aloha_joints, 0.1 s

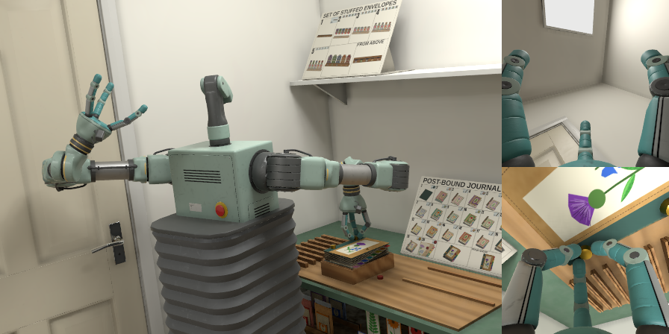R joints 77 30 -87 95 -135 105 108, 508 -138 115, 0 0 -100, -23 97 0, 17, tips 0 -15 144, 17 8 146, -17 -1 144. L joints 82 142 83 106 -82 86 -95, -262 79 721, 53 -39 75, 43 -64 -64, 142, tips 0 82 147, 71 -41 147, -71 -41 147. Torso joints 442. Base. Camera -1236 -1199 756, 74 64 -17, 64 -76 -11
[1.435, 2.485, 1.448, 1.841, -1.437, 1.505, -1.654, 1.00, 0.000, 0.082, 0.147, 0.071, -0.041, 0.147, -0.071, -0.041, 0.147, 1.337, 0.531, -1.521, 1.657, -2.359, 1.840, 1.879, 0.12, 0.000, -0.015, 0.144, 0.017, 0.008, 0.146, -0.017, -0.001, 0.144, 0.442, 0.000, 0.000, 0.000]

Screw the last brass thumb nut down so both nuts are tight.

[1.435, 2.485, 1.448, 1.841, -1.437, 1.505, -1.654, 1.00, 0.000, 0.082, 0.147, 0.071, -0.041, 0.147, -0.071, -0.041, 0.147, 1.387, 0.530, -1.602, 1.655, -2.285, 1.761, 1.447, 0.12, 0.000, -0.019, 0.146, 0.014, 0.008, 0.147, -0.013, 0.007, 0.147, 0.442, 0.000, 0.000, 0.000]
